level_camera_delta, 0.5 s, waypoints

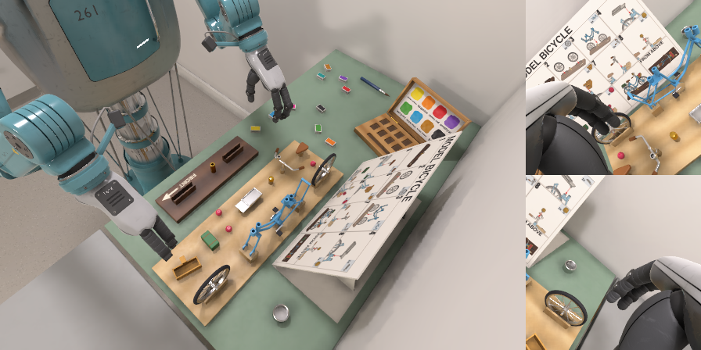R -167 498 207, 2 100 4, 74 1 -67, 72, tips 15 3 124, 24 88 126, 6 92 125. L 29 528 541, -2 100 -2, -74 -1 67, 72, tips 15 -3 124, 24 -88 126, 6 -91 125. Base. Camera 735, 4 84 55, 100 -5 0

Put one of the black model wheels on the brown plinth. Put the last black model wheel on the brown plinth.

R566586462507500493463t500520500i500485500m500480500 L611542460492500506463t500480500i500515500m500520500 B500500500
